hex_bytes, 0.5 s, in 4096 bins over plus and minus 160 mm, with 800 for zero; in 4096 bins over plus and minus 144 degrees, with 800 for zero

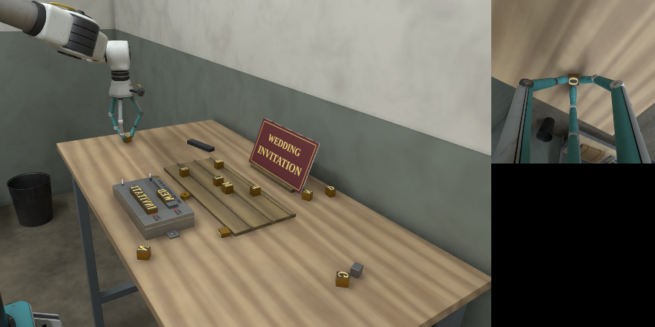R -412 507 1379, 0 100 0, -81 0 -59, 19, tips 0 -18 199, 15 11 199, -9 5 197. Base. Camera 529, 1 40 92, 100 -3 0

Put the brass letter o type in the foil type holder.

98088C4ED811801837FD98008197F67FC7EF8048117FB7FC800800800
